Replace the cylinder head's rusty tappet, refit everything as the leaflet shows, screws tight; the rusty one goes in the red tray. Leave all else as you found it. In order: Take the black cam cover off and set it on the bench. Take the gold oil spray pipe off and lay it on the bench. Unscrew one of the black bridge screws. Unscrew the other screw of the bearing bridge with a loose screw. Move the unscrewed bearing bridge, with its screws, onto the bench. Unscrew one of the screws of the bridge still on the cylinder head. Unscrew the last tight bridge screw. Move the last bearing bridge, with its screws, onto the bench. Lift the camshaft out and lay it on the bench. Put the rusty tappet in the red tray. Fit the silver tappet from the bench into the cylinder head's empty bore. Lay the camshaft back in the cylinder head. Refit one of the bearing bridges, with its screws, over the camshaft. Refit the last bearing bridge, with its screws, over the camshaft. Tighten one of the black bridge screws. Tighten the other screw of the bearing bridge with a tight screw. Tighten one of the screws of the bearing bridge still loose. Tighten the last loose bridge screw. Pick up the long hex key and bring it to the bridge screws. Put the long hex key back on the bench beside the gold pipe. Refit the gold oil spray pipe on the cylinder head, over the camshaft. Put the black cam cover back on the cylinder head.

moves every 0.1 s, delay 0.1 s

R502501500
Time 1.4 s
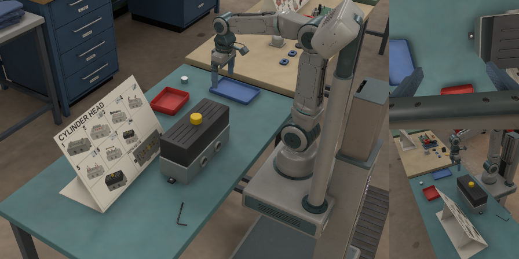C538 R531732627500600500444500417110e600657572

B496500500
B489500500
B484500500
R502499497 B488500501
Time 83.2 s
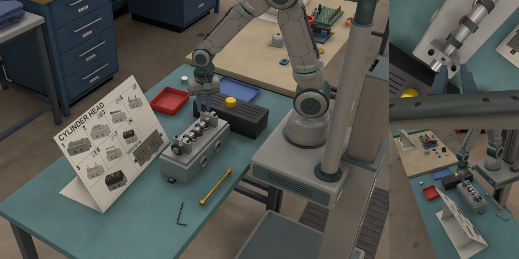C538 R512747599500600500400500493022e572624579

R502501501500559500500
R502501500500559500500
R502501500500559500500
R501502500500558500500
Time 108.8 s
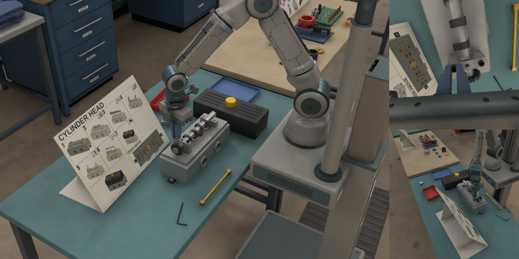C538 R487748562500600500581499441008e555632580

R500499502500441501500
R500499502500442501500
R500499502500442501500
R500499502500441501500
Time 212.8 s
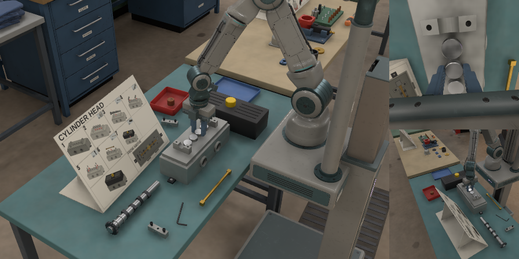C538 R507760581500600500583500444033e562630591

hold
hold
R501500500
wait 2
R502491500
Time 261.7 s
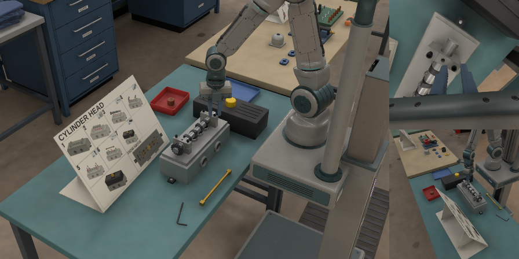C538 R522747593500600500598500518022e582622585

R502501500500441500500
R502501501500445500500e495506520
R502501501500466501500
hold
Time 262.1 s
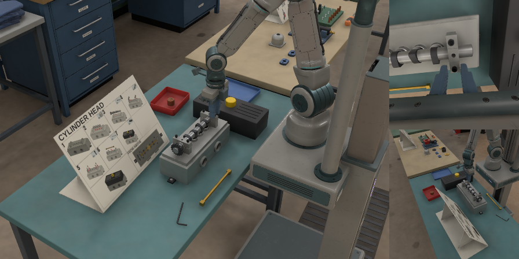C538 R522748592500600500550500587022e583623589

R502500499500498500500
R502500500500500500500
R502500501500505500478
R502500501500525500500
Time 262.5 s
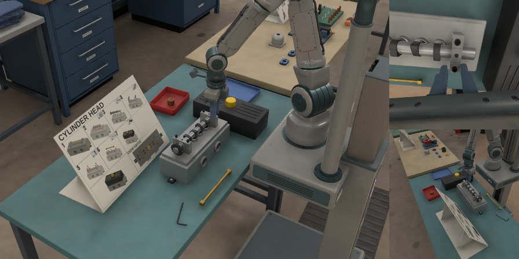C538 R522748592500600500540500592022e583623590

R501500500500547500500
R502500500500557500500
R502500500500559501500
R502500500500559501500
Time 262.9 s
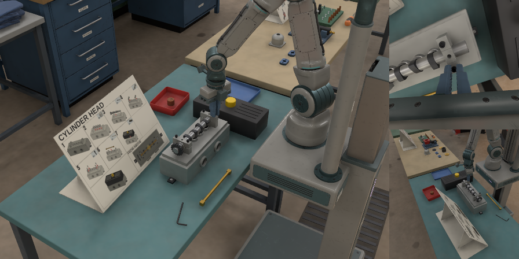C538 R522748593500600500584500554008e582622587

R502500500499558500500
R502500500499558500500
R502500500500559500500
R502500500500559500500
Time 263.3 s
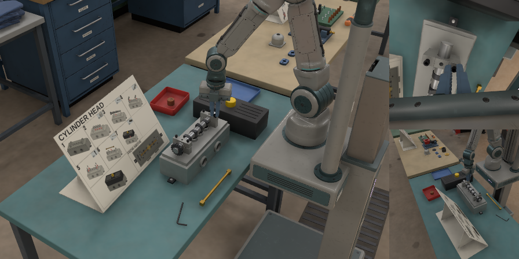C538 R522748593500600500595500468008e582622583

R502500500499559500500
R502500500499559500500
R502500500500558500500
R502500500500558500500
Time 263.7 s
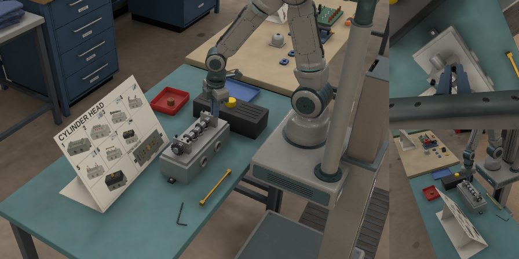C538 R522748593500600500534500406008e581622581

R502500500500559500500
R502500500500559500500
R502500500499559500500
R502500500500559501500
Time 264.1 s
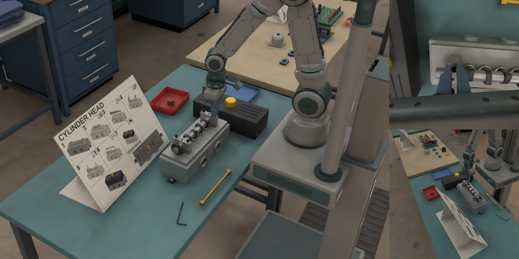C538 R522748593500600500449500414008e580622578

R502500500500559500500
R502500500500559500500
R502500500500558500500
R502500500500558501500
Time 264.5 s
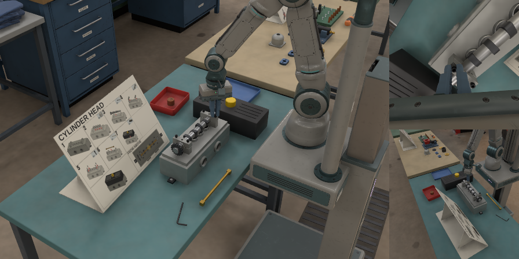C538 R522748593500600500401500486008e579622576

R502500500500559501500
R502500500499559500500
R502500500499551500500
R502500500500509500500
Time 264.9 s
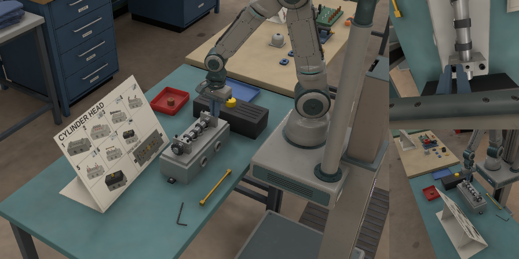C538 R522748593500600500427500568008e579622574

R502500500500465500514
R502500500500445500500
R502500500500441500500
R501501500500441500500
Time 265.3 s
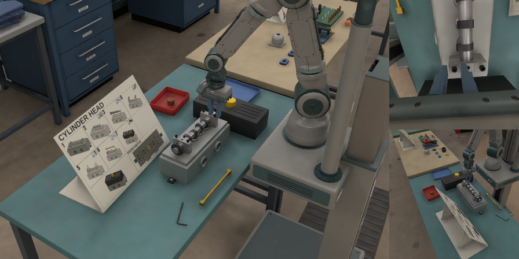C538 R522748592500600500411500545022e579622575

R501501501500441500500
R502500501500441500500
R502499500500441500500
R502499500500441500500
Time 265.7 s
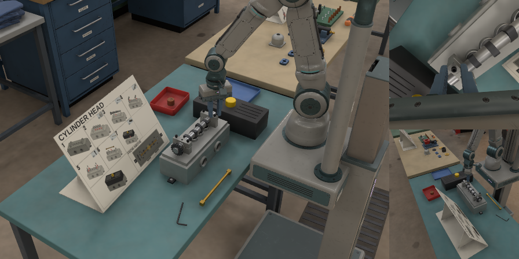C538 R522748592500600500409500459022e580622577

R501499501500441500500
R501499501500442500500
R502500501500442500500
R502501500500441500500
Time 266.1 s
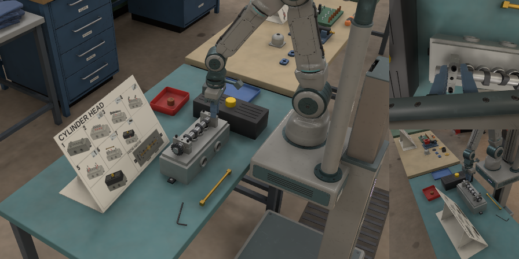C538 R522747593500600500475500403022e581622579

R502501500500441500500
R502500501500441500500
R502500500500441500500
R501500500500441500500
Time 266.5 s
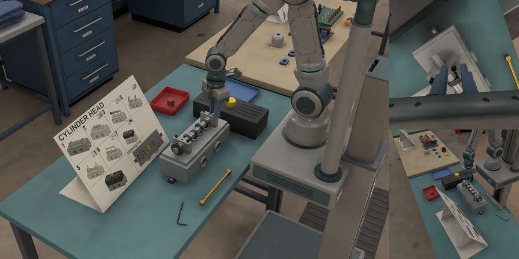C538 R522748593500600500559500420022e581622581

R501500501500441500500
R502500501500441500500
R502500500500441500500
R502501500500442500500
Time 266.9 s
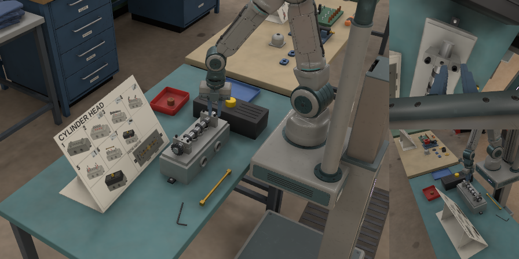C538 R522748593500600500600500496022e582622584

R502501501500442501500
R502501501500441501500
R502501500500445500500
R501501500500466500500
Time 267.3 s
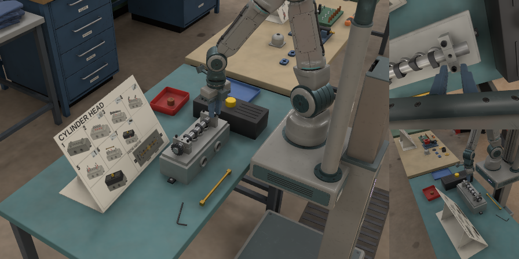C538 R522748593500600500566500575022e583622587

hold
hold
R503500500500500500500
R502500501500504500478
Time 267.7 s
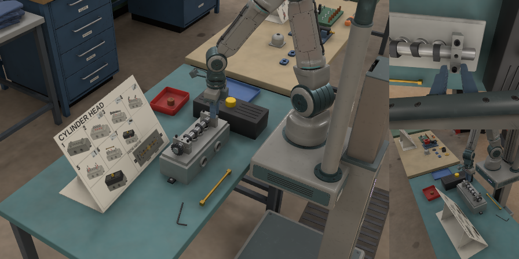C538 R522748592500600500541500591022e583623589

R502500501499525500500
R502500500499547500500
R502500500500557500500
R502500500500558500500
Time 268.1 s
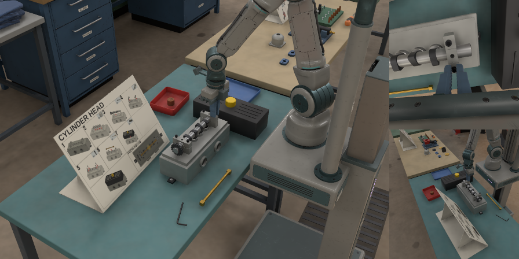C538 R522748593500600500571500571008e582622587

R502500500500558500500
R502500500500559500500
R502500500500559500500
R502500500500559500500
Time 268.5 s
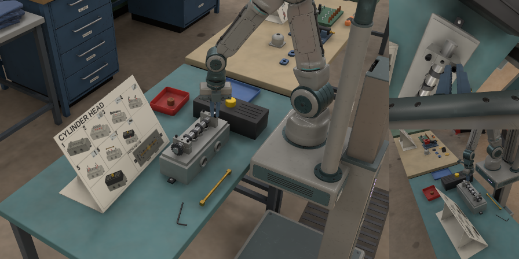C538 R522748593500600500599500490008e581622584

R502500500500559500500
R502500500500559500500
R502500500500558500500
R502500500500558501500
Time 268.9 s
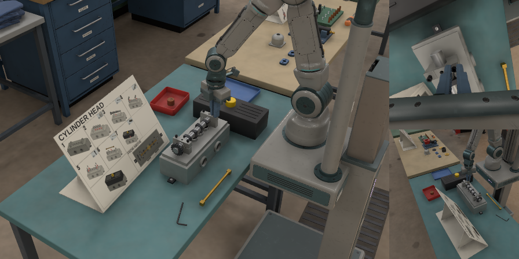C538 R522748593500600500554500416008e580622581

R501500500500559501500
R501500500499559500500
R501500500499559500500
R502500500500559500500
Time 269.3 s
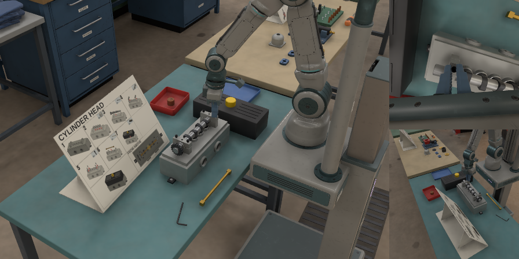C538 R522748593500600500469500405008e580622579

R502500500500559500500
R502500500500558500500
R502500500500558500500
R502500500500559501500
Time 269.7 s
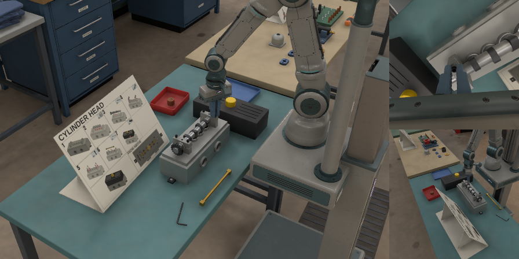C538 R522748593500600500407500464008e579622576

R502500500500559501500
R502500500500559500500
R502500500499559500500
R502500500500559500500
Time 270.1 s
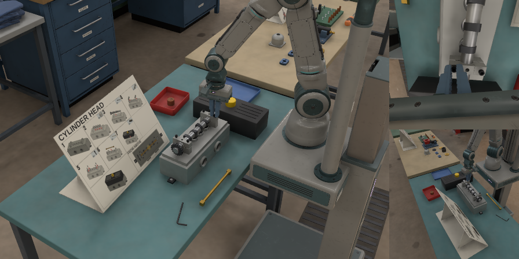C538 R522748593500600500414500550008e579622574

R502500500500559500500
R502500500500554500500
R502500500500534500500
R502500500500512500500
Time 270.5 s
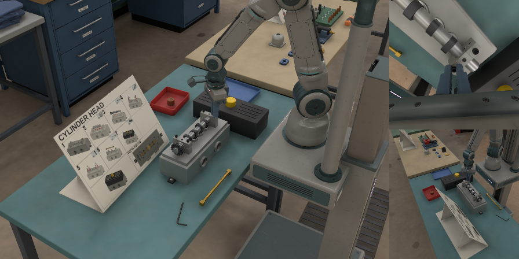C538 R522748593500600500482500598008e578622572

hold
hold
R502500500500475500514
R502500500500450500500
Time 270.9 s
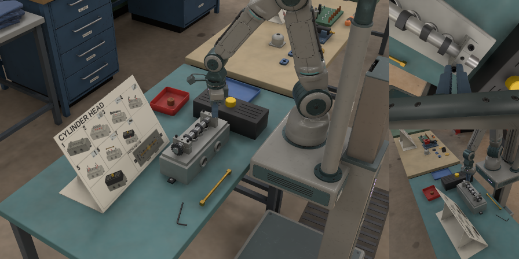C538 R522748593500600500493500600008e578622572

R502500500500442500500
R502500501500442500500
R502500501500441500500
R501499500500441500500
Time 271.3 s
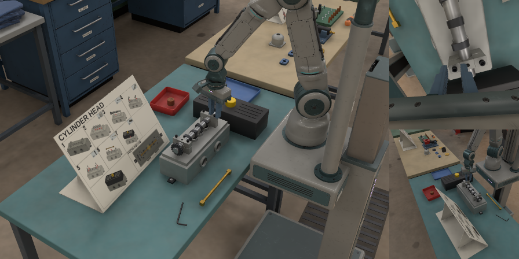C538 R522748592500600500423500564022e579622574

R501499500500441500500
R501499501499441500500
R502500501499441500500
R502502501500442500500
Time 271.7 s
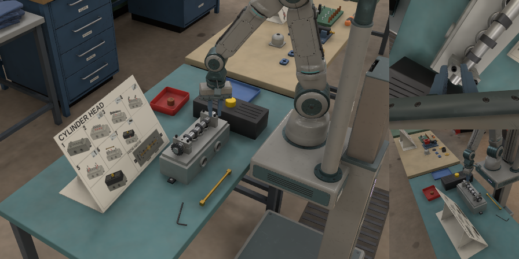C538 R522748592500600500402500480022e580622576

R502502500500442500500
R502502500500445500500
R502501500500466500500
R501501500500488500500
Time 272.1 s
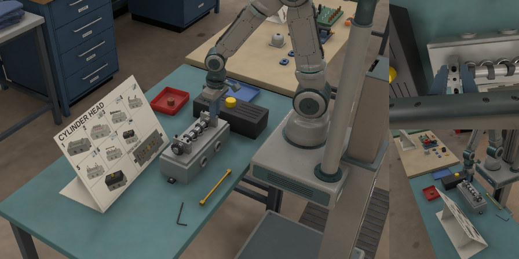C538 R522748593500600500452500412022e580622578

R501500500
hold
R502500501500505501478
R502501501500525501500
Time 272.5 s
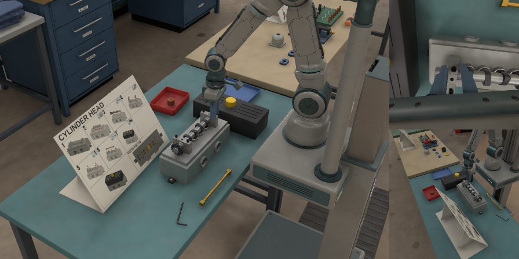C538 R522748592500600500462500408022e580622578

R502501500500547500500
R502501500500557500500
R502501500500556500500
R501501500499542500500
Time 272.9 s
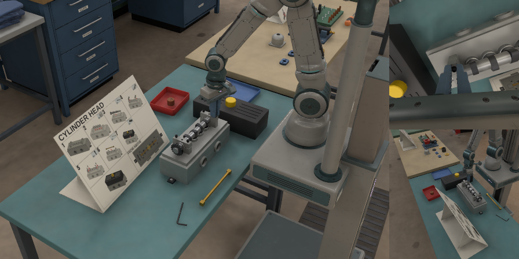C538 R522748592500600500417500445009e580622577

R501501501499527500500
R501501501500521500500
R502501501501520500500
R502501500500500500500
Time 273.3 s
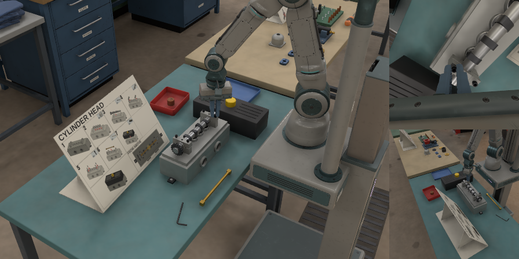C538 R522748592500600500400500491008e579622576

hold
hold
hold
hold
R502501501500500500514
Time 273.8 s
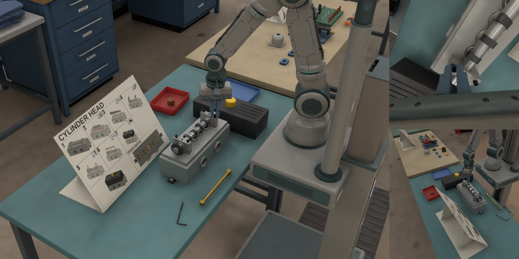C538 R522748592500600500400500492008e579622576

hold
R501500501
R501500500
hold
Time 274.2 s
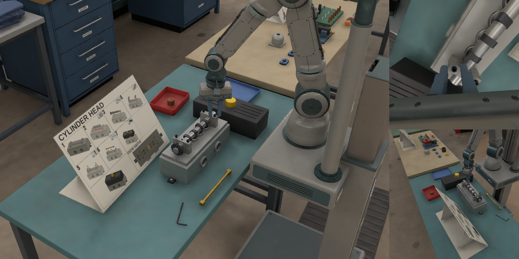C538 R522748593500600500400500492022e579622576

hold
R501499501500496500500
R501497501500477500500
R502495500500456501500
R502494500500447501500
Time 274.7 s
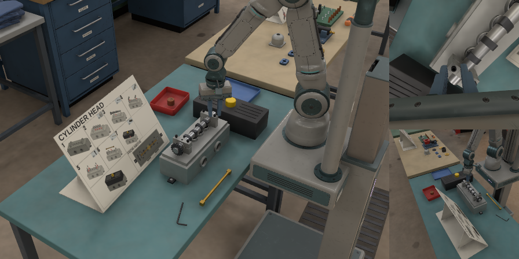C538 R522747592501600500403500477022e579622576

R502495501500445500500
R500497502500445500500
R499499502500445500500
R496500504500445500500
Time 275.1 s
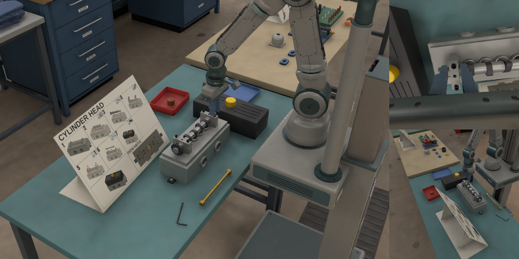C538 R522745593500600500450500413022e582621577

R491501507500445500500
R487501510500445500500
R486500512500445500500
R487500511500445501500
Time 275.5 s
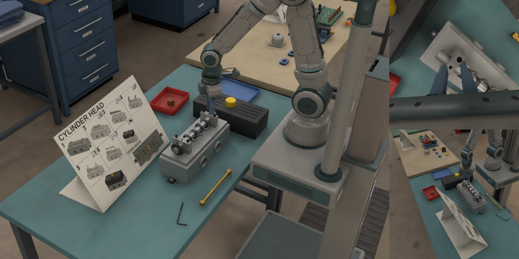C538 R518745595500600500531500405022e579622581

R489501509500445501500
R494500506500445500500
R498500503500445500500
R500501501500445501500
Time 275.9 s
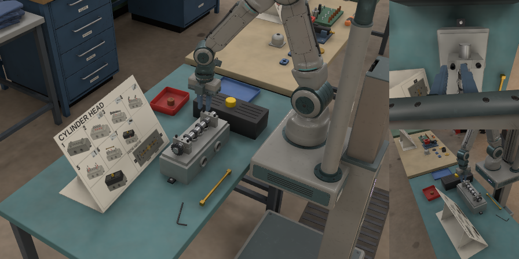C538 R513745599500600500591499459022e576624586

R501503500500445501500
R502504500500445500500
R502504501500445500500
R502503501500445501500
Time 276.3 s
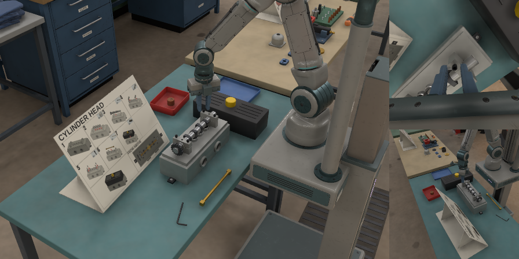C538 R512746599500600500591500541022e576625591

R502503500500449501500
R502502500500468500500
R502501500500489500500
hold
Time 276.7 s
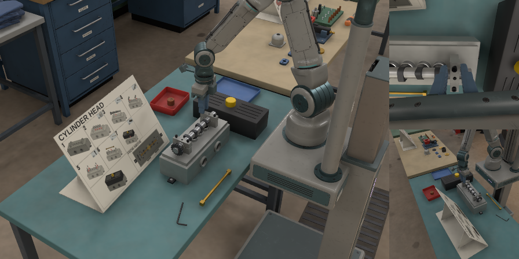C538 R512747599500600500545500590022e577626595

hold
R502500500500525500478
R502500500500550500500
R501500500500558501500
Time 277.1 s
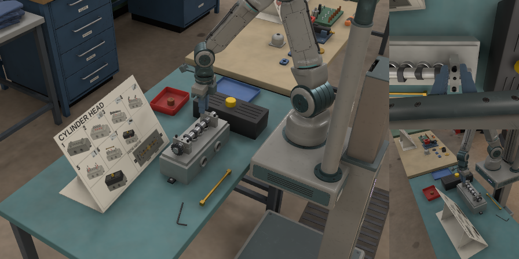C538 R512748599500600500556500583009e577626594

R502500500500559501500
R502500500500559500500
R502500500499559500500
R502500500499559500500
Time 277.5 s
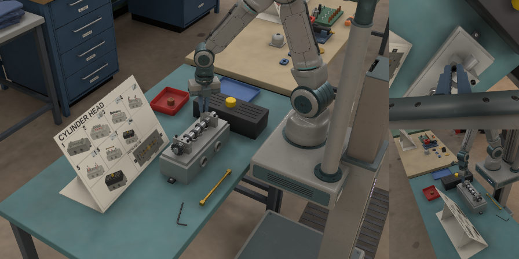C538 R512747599500600500600500508009e575625589

R502500500500558500500
R502500500500558500500
R502500500500559500500
R502500500500559500500
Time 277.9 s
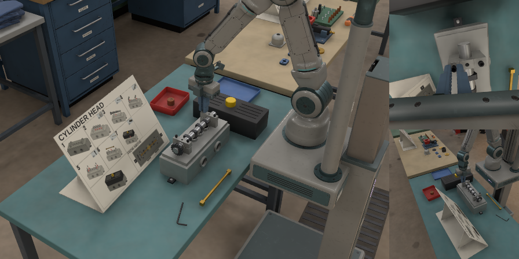C538 R512747599500600500569500428009e574624585

R502500500499559500500
R502500500499559500500
R502501500500558500500
R502501500500558500500
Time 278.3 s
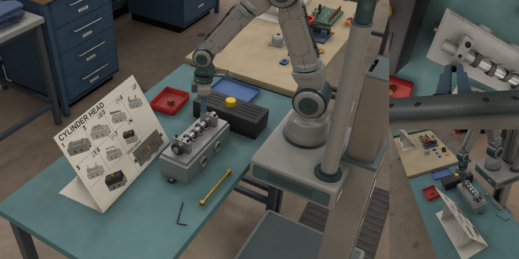C538 R512747599500600500487500401009e573624582

R502501500500559500500
R502501499500559500500
R502501499500559500500
R502501499500559500500
